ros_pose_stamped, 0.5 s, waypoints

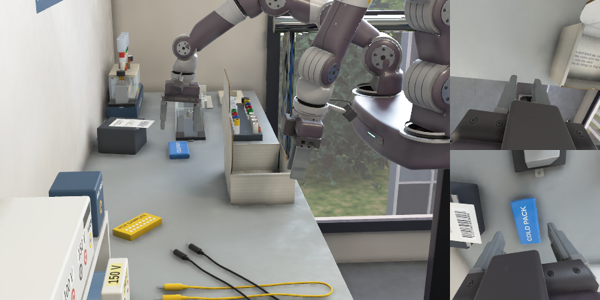R 600 -258 77, 10 0 -100, -99 -3 -10, 80. L 365 247 124, 14 -14 -98, -3 -99 14, 30. Base. Camera 613 1461 575, -8 -95 -32, -100 8 0
right_pose: {position: {x: 0.6000, y: -0.2583, z: 0.0771}, orientation: {x: -0.718, y: 0.694, z: -0.036, w: 0.034}}
right_gripper: {position: 0.0801}
left_pose: {position: {x: 0.3647, y: 0.2471, z: 0.1242}, orientation: {x: 0.995, y: -0.011, z: 0.071, w: 0.071}}
left_gripper: {position: 0.0301}
base: {forward: 0.0000, left: 0.0000, turn_left: 0.000}

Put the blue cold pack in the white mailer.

right_pose: {position: {x: 0.6028, y: -0.2467, z: 0.0191}, orientation: {x: -0.721, y: 0.691, z: -0.035, w: 0.033}}
left_pose: {position: {x: 0.3646, y: 0.2470, z: 0.1241}, orientation: {x: 0.995, y: -0.011, z: 0.071, w: 0.071}}
